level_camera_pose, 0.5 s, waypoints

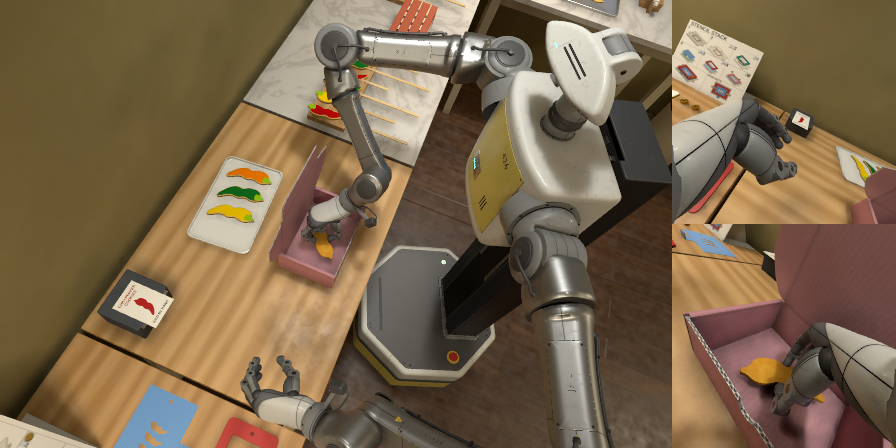R 80 1125 566, 0 98 -18, -100 -1 -8, 16, tips 16 27 122, 18 71 123, 7 47 73, -11 45 65. L -32 936 192, -19 58 79, 97 0 24, 30, tips 15 -27 134, 25 -74 136, 6 -73 135, -11 -75 131. Base. Camera 1145, 9 87 48, 99 -11 0
R520781391500598482400499492016t500500500i500500500m500500500r500500500 L492734298481558579597500524030t500500500i500500500m500500500r500500500 B500500500

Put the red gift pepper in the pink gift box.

R519784393498599483400499502015 Lt500499500i500500499
